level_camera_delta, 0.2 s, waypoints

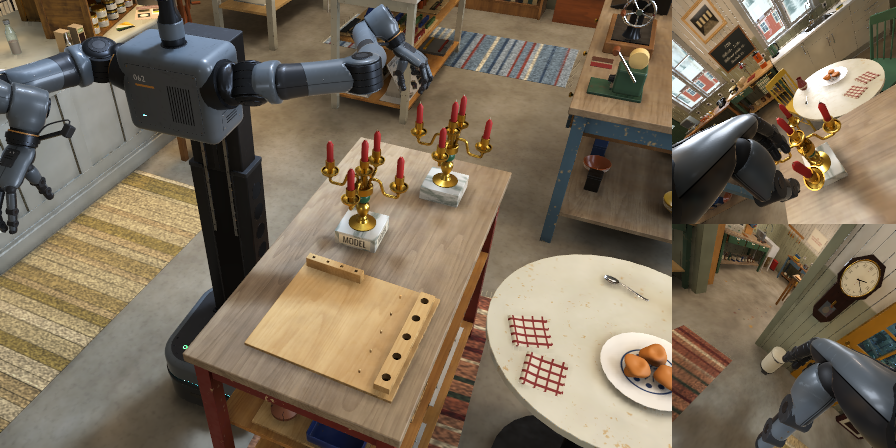R -648 781 1005, 0 100 0, -36 0 -93, 96, tips 17 -13 122, 29 106 123, 6 107 125, -18 107 121. L 234 844 1698, 4 100 -4, -95 5 31, 38, tips 17 -20 124, 26 -74 125, 6 -74 124, -13 -40 65. Base. Camera 1205, 0 63 78, 100 0 0

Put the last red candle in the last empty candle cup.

R499500500t500500500 L454474512501484502501t500500500i500501500m500500500r500500500 B500500500
